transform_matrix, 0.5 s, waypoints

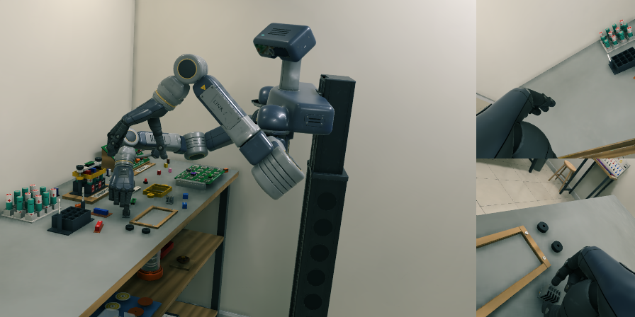R 515 46 27, 0 0 -100, -19 98 0, 14, tips 15 27 124, 15 67 125, 6 43 73, -10 41 66, -21 39 60. L 394 429 329, 0 0 -100, -100 0 0, 96, tips 15 12 123, 21 -106 124, 4 -106 125, -13 -107 122, -28 -104 102. Base. Camera 133 1589 650, 2 -97 -26, -100 -5 9
right matrix: -0.982 -0.186 -0.002 0.515 -0.186 0.982 0.001 0.046 0.002 0.002 -1.000 0.027; gripper: 0.014; thumb: 0.015 0.027 0.124; index: 0.015 0.067 0.125; middle: 0.006 0.043 0.073; ring: -0.010 0.041 0.066; little: -0.021 0.039 0.060
left matrix: 0.000 -1.000 -0.002 0.394 -1.000 0.000 -0.002 0.429 0.002 0.002 -1.000 0.329; gripper: 0.096; thumb: 0.015 0.012 0.123; index: 0.021 -0.106 0.124; middle: 0.004 -0.106 0.125; ring: -0.013 -0.107 0.122; little: -0.028 -0.104 0.102
base: 0.000 0.000 0.000

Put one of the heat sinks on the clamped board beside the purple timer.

right matrix: -0.982 -0.187 0.000 0.514 -0.187 0.982 0.000 0.046 0.000 0.000 -1.000 0.026; gripper: 0.005; thumb: 0.015 0.033 0.124; index: 0.015 0.060 0.125; middle: 0.006 0.043 0.074; little: -0.021 0.039 0.059
left matrix: 0.000 -1.000 -0.001 0.394 -1.000 0.000 -0.001 0.429 0.001 0.001 -1.000 0.329
